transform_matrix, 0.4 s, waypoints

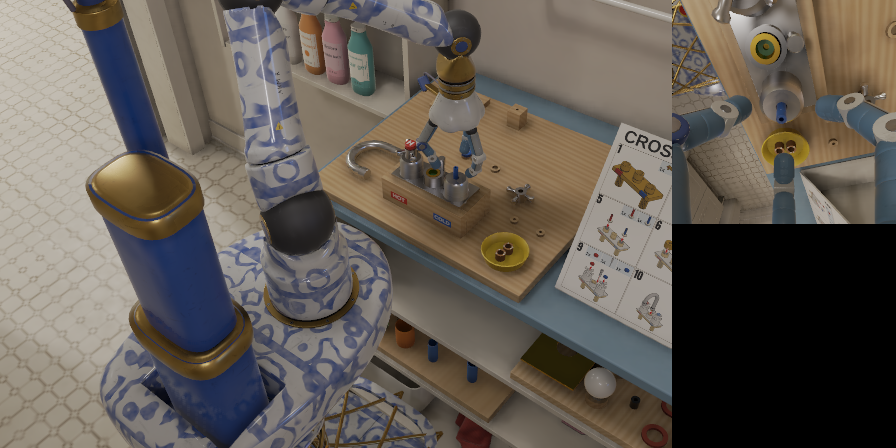R 390 -63 902, 1 -1 -100, 67 -74 1, 55, tips 0 -36 146, 31 17 147, -31 18 147. Base. Camera -485 -652 1799, 49 52 -70, 65 -76 -10
matrix: 0.738 0.674 0.009 0.390 0.675 -0.738 -0.005 -0.063 0.003 0.010 -1.000 0.902; gripper: 0.055; thumb: 0.000 -0.036 0.146; index: 0.031 0.017 0.147; middle: -0.031 0.018 0.147
base: 0.000 0.000 0.000

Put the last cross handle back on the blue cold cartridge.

matrix: 0.897 0.438 0.060 0.442 0.435 -0.899 0.047 -0.106 0.074 -0.016 -0.997 0.892; middle: -0.031 0.017 0.146
base: 0.000 0.000 -0.001
